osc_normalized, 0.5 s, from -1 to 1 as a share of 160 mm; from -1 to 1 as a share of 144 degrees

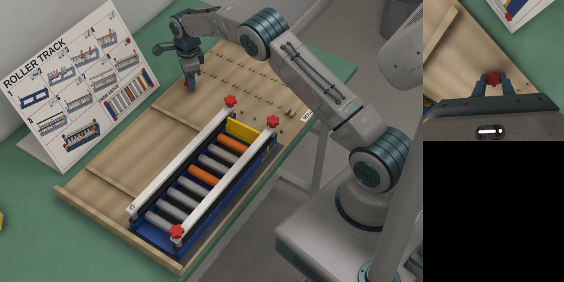R 730 -17 851, 0 0 -100, 89 -46 0, 31. Base. Camera -303 790 2088, 50 -42 -76, -68 -73 -4

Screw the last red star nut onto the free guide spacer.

[-0.192, 0.289, 0.278, 0.000, 0.000, 0.126, 0.97, 0.000, 0.000, 0.000]
